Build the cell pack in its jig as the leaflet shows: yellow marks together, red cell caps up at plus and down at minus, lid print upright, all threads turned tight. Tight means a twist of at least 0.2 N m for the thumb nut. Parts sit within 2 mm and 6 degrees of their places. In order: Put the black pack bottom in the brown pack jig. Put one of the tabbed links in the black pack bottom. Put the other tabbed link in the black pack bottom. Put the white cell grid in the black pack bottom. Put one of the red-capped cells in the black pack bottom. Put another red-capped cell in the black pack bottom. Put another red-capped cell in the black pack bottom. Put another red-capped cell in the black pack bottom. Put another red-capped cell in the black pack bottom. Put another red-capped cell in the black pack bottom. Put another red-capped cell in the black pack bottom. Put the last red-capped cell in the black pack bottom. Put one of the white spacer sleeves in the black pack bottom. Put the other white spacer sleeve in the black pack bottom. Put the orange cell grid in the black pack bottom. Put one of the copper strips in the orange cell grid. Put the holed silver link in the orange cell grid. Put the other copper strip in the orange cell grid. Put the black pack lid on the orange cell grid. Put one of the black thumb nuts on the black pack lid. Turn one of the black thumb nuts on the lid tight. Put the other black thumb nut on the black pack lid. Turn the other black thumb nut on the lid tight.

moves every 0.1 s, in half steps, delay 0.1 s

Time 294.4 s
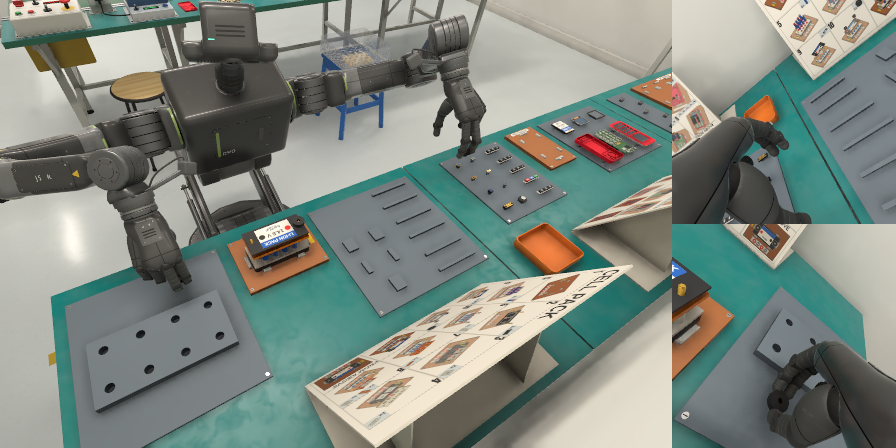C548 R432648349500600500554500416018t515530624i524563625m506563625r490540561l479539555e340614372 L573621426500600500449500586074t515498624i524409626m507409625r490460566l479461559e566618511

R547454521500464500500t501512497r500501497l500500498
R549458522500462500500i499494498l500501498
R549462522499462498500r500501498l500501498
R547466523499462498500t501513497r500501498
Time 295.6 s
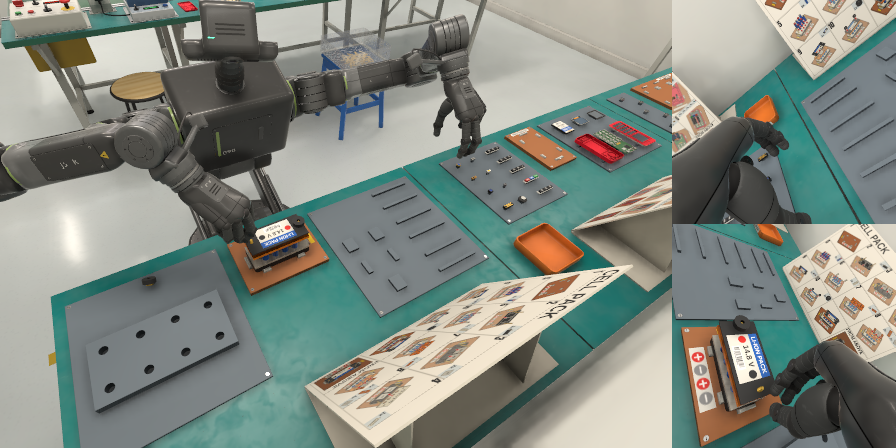C548 R460631360500600500596500473001t515539624i524556626m506555625r490541566l479539560e361602362 L573622426500600500449500586074t515498624i524409626m507409625r490460566l479461559e566618512

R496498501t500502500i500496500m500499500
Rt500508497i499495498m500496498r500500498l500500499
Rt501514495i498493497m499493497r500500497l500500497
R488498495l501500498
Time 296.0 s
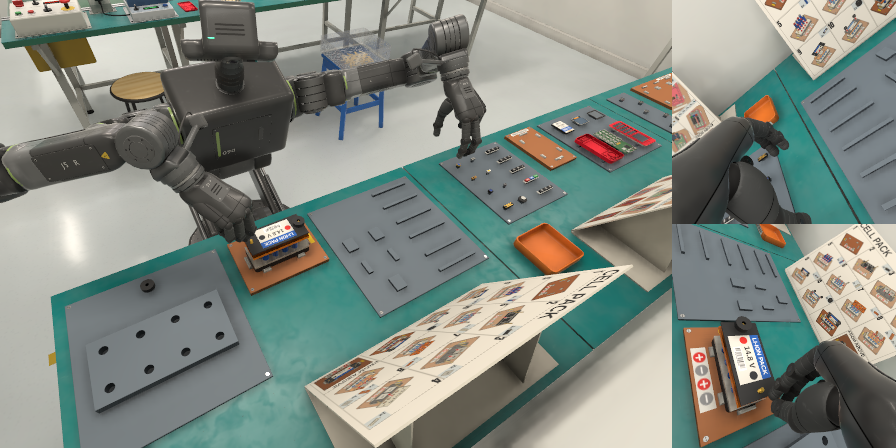C548 R460631360500600500596500474000t515544624i523552625m506551625r490541565l479539558e361602362 L573622426500600500449500586074t515498624i524409626m507409625r490460566l479461559e566618512

R464500483t501500499i500504500m500504500r499500500
R436500469t500483501i502514501m501513501r500500502l500500501
R415500459t500480501i501519501m500516501r500500502l500500502
R405500453t500480501i500516500m500517500
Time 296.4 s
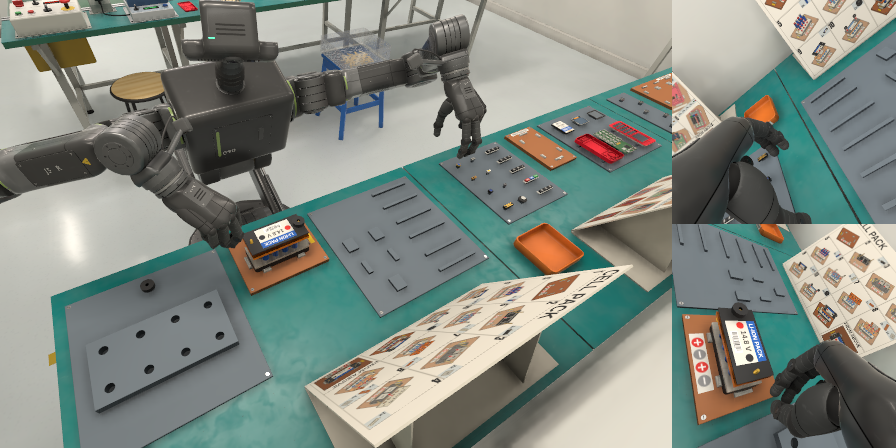C548 R450631355500600500596500474017t515532624i525564626m506563626r490540565l479539559e352607365 L573622426500600500449500586074t515498624i524409626m507409625r490460566l479461559e566618512

R402500451t500489500e433534534
R405502453e441530534
R416502458e454528529
R431504467i500501500e465524524
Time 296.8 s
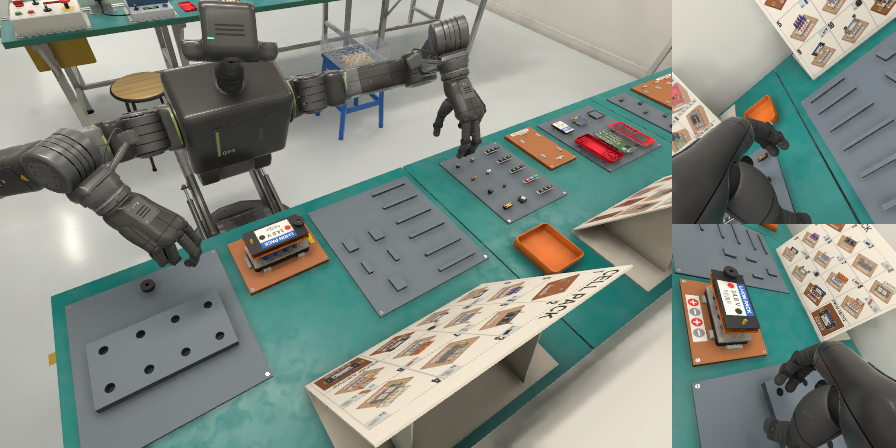C548 R431632345500600500596500474037t515521624i524573625m506573625r490540566l479539559e339614372 L573621426500600500449500586074t515498624i524409626m507409625r490460566l479461559e566618512

R450508476
R467506484
R484504494
hold
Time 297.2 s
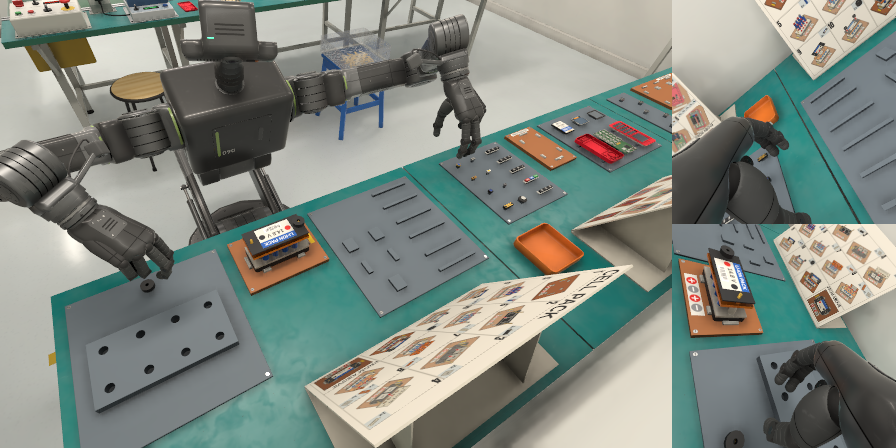C548 R424634342500600500596500474038t515521624i524573625m506573625r490540566l479539559e336617374 L573622426500600500449500586074t515498624i524409626m507409625r490460566l479461559e566618512

R501498502
hold
hold
hold
hold
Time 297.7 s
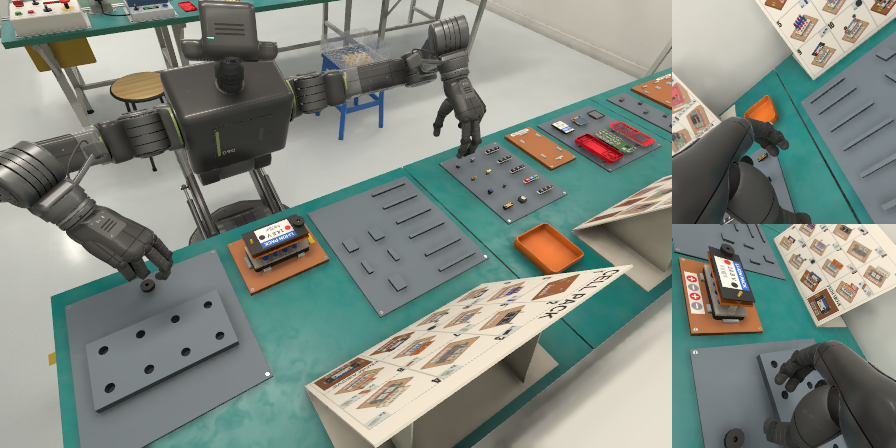C548 R424634342500600500596500474038t515521624i524573625m506573625r490540566l479539559e336617374 L573621426500600500449500586074t515498624i524409626m507409625r490460566l479461559e566618512

R501496502
hold
hold
R499498502
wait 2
R495502503500508500500
R491506504500518500500
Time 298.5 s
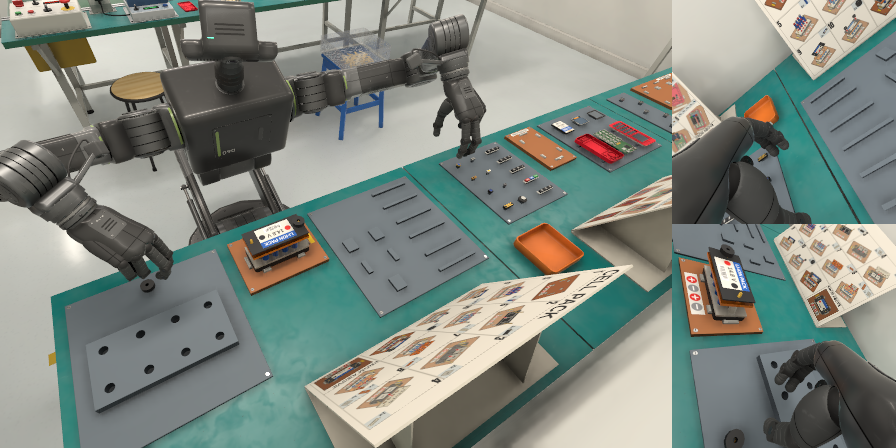C548 R424634342500600500596500473038t515521624i524573625m506573625r490540566l479539559e336617374 L573621426500600500449500586074t515498624i524409626m507409625r490460566l479461559e566618512

R487512506500528500500
R485516506500536500500
R484520508500538500500
R484520508498538501500
